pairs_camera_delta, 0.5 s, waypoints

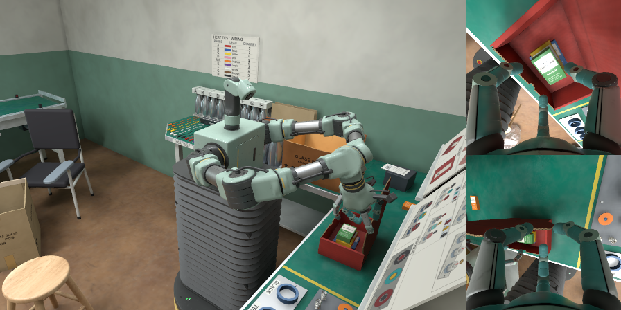R 400 198 951, 44 76 47, -83 55 -12, 40, tips 0 -28 147, 24 13 146, -24 14 146. L 430 218 1194, 0 92 38, 78 24 -58, 75, tips 0 46 147, 39 -23 146, -39 -23 147. Base. Camera 801, 1 -91 -41

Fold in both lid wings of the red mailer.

R: position x=+0 y=+0 z=+0 grip=+1 thumb thumb_x=+0 thumb_y=-1 thumb_z=+0 index index_x=+0 index_y=+0 index_z=+0 middle middle_x=+0 middle_y=+0 middle_z=+0 | L: position x=+35 y=-39 z=+13 rotation rx=-6.2 ry=+12.5 rz=+1.3 grip=-24 thumb thumb_x=+0 thumb_y=-13 thumb_z=+0 index index_x=-11 index_y=+6 index_z=+0 middle middle_x=+11 middle_y=+6 middle_z=+0 | base forward=+0 left=+0 turn_left=+0.0
